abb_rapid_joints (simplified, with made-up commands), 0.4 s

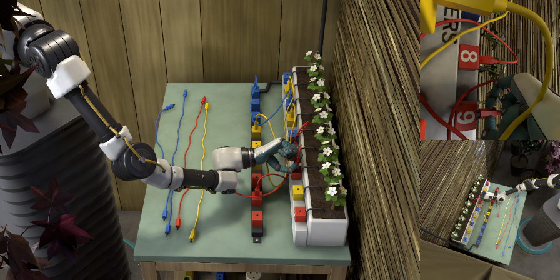R joints 1 38 53 -101 -38 92, 446 -644 122, 22 -94 -27, 88 7 47, 1, tips 15 34 107, 23 55 108, 7 45 62, -10 43 56, -23 43 51. Torso joints 439. Base. Camera -593 -1267 1242, 55 52 -65, 66 -75 -4
MoveAbsJ [1.0,37.5,52.8,-101.4,-37.8,91.8], v10, fine, tool0;
g_MoveTo 1.0;
Set_thumb [15.1,34.4,106.8];
Set_index [22.8,55.4,108.2];
Set_middle [6.5,45.4,62.0];
Set_ring [-10.3,43.4,55.8];
Set_little [-22.5,42.5,50.6];
Set_torso [438.7];
Set_base [0.0,0.0,0.0];

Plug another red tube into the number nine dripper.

MoveAbsJ [0.9,37.3,52.9,-101.4,-37.9,91.6], v10, fine, tool0;
g_MoveTo 0.0;
Set_thumb [20.3,55.5,93.2];
Set_index [22.9,36.2,94.6];
Set_middle [6.5,45.4,62.1];
Set_ring [-10.3,43.5,55.7];
Set_little [-21.5,41.5,50.6];
Set_base [0.2,0.1,0.0];
